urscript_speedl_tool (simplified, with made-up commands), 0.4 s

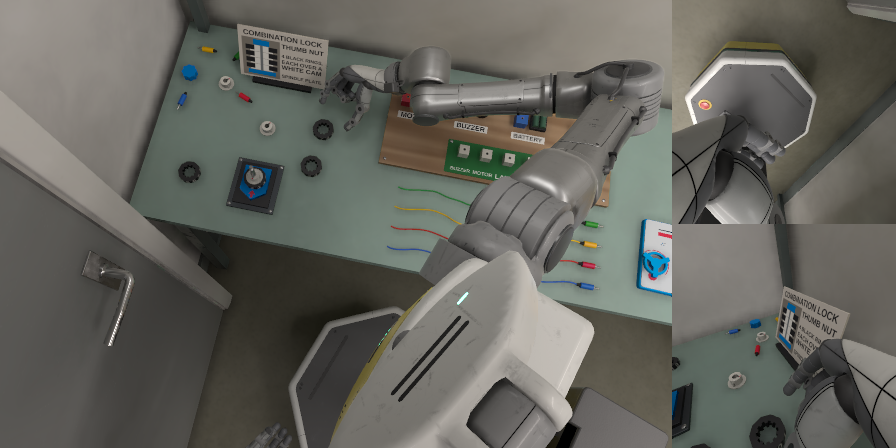R 10 1055 565, -50 75 -43, -61 5 79, 44, tips 12 9 134, 16 93 136, 6 47 80, -11 43 71. L -121 1191 -96, 63 -1 78, -13 -99 9, 104, tips 9 10 133, 25 -112 135, 6 -113 135, -11 -113 131. Base. Camera 1920, 1 96 28, 100 -1 0

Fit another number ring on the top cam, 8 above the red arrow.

right: speedl(in_tool([-0.023, 0.005, 0.027, -0.29, -0.01, 0.33]), a=5)
right: rq_move(145)
right: set_thumb([0.000, 0.000, 0.000])
right: set_index([0.000, 0.000, 0.000])
right: set_middle([0.000, 0.000, 0.000])
right: set_ring([0.000, 0.000, 0.000])
left: speedl(in_tool([0.000, 0.000, -0.001, 0.00, 0.00, 0.00]), a=5)
left: rq_move(0)
left: set_thumb([0.000, 0.000, 0.000])
left: set_index([0.000, 0.000, 0.000])
left: set_middle([0.000, 0.000, 0.000])
left: set_ring([0.000, 0.000, 0.000])
set_base([0.000, 0.000, 0.000])
